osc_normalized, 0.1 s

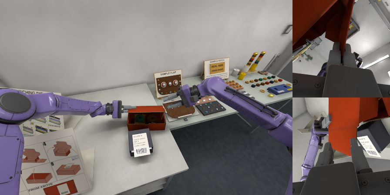R 534 -129 225, 12 82 -57, -37 -49 -79, 35. L 578 54 136, 16 -96 -21, 62 -7 78, 8. Base. Head -2 42. Camera 133 -3 630, 74 -3 -67, -4 -100 0

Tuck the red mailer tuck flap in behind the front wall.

[-0.013, 0.065, 0.011, -0.103, -0.047, 0.036, 0.25, 0.000, 0.000, 0.000, 0.000, 0.000, 0.000, 1.00, 0.000, 0.000, 0.000, 0.000, 0.000]
